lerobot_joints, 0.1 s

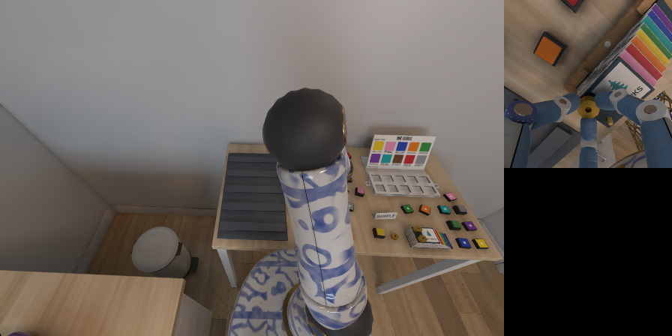R joints -43 28 -60 139 45 35 118, 354 -53 72, 0 0 -100, -99 -17 0, 18, tips 0 -17 146, 16 7 146, -13 8 145. Torso joints 545. Base. Camera 16 153 743, 62 1 -78, 2 -100 0
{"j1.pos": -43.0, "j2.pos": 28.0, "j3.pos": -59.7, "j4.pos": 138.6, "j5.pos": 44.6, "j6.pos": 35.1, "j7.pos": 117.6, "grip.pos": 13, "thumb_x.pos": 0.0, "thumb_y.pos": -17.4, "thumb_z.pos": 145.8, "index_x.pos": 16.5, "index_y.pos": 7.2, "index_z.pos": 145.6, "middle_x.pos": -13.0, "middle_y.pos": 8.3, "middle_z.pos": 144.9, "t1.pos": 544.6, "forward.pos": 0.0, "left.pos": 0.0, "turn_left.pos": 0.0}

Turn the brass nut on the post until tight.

{"j1.pos": -42.6, "j2.pos": 28.2, "j3.pos": -59.4, "j4.pos": 138.6, "j5.pos": 44.9, "j6.pos": 35.0, "j7.pos": 117.4, "grip.pos": 14, "thumb_x.pos": 0.0, "thumb_y.pos": -18.1, "thumb_z.pos": 145.8, "index_x.pos": 17.0, "index_y.pos": 7.1, "index_z.pos": 145.4, "middle_x.pos": -13.8, "middle_y.pos": 8.9, "middle_z.pos": 144.8, "t1.pos": 544.5, "forward.pos": 0.1, "left.pos": 0.0, "turn_left.pos": 0.0}
